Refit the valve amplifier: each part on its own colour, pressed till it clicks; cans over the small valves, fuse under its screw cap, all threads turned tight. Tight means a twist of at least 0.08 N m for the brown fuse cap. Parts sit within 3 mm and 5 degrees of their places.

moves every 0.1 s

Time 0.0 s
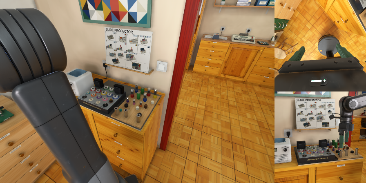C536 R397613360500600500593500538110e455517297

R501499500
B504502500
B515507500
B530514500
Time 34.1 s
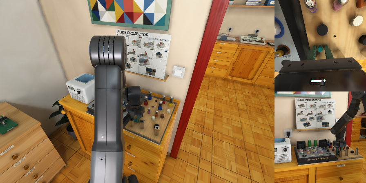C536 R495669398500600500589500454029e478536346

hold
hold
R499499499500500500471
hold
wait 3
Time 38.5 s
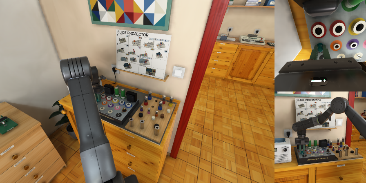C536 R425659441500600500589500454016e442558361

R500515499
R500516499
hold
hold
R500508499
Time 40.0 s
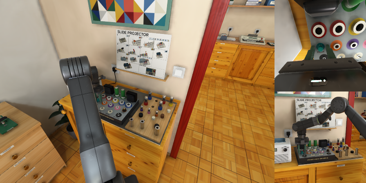C536 R425658441500600501589500454040e442557359

R501500499
R503494499
R506483499
R515473499
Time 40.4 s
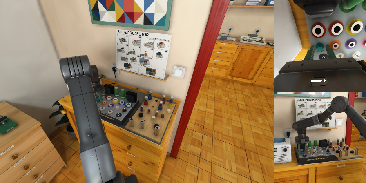C536 R426655440500600500589500454040e443555358

R528470499
R541473499
R548479499
R552485499
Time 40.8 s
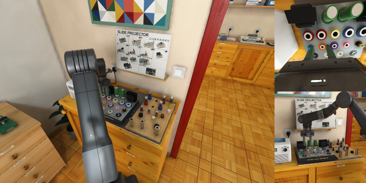C536 R442644441500600501589500454040e452548356

R553489499
R554491499
R554492499
R554494499
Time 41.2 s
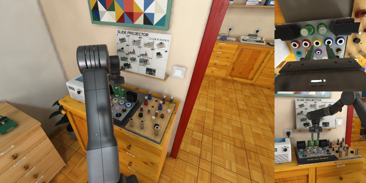C536 R462640440500600501589501454040e464545355

R554494499
R554494499
R554494499
R554496499
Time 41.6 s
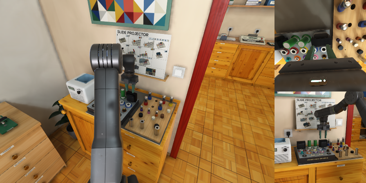C536 R489638440500600501589501454040e475544355

R554499499
R550505499
R544513499
R532518499
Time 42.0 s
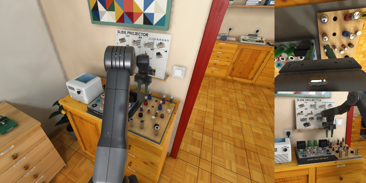C536 R511641440500600500589501454040e485547358

R517520499
R506517498
hold
R500501499
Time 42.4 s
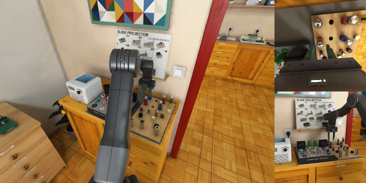C536 R516647440500600500589500454040e488550360

hold
R499499499
hold
hold
R498498499
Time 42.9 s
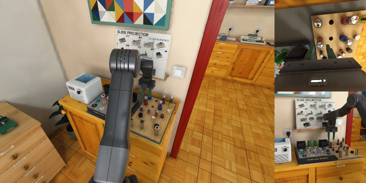C536 R516647440500600500589500454040e488550360

hold
hold
hold
R500511498
R500522499
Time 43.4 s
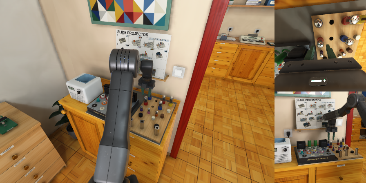C536 R515649440500600501589500454040e488551361

R500530499
R500530499
R499525498
R499515499
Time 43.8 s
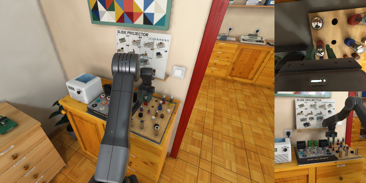C536 R515662440500600500589500454040e488556365

R499507499
hold
hold
hold
R500498498500500500460
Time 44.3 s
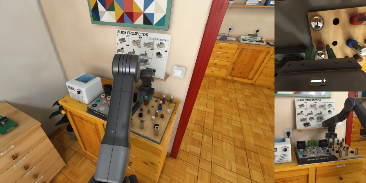C536 R515664440500600500589500454040e488557365

hold
R500499499
hold
hold
